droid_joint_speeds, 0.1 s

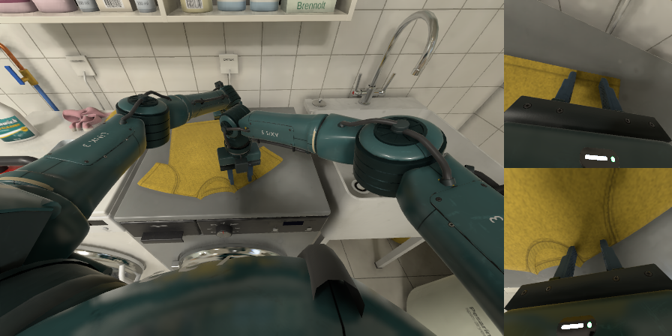R joints 88 -22 -109 49 -80 74 39, 449 171 14, 1 0 -100, 51 -86 0, 45. L joints 79 20 -100 34 59 -49 -117, 741 338 18, 55 33 -76, 51 -86 0, 43. Torso joints 390. Base. Head 18 47. Camera 103 23 468, 65 21 -73, 31 -95 0

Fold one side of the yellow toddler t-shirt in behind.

[0.01, 0.02, 0.00, 0.05, 0.00, -0.01, 0.03, 0.59, 0.01, 0.03, -0.01, 0.07, -0.03, -0.02, 0.05, 0.61, 0.000, 0.000, 0.000, 0.00, 0.00, 0.00]
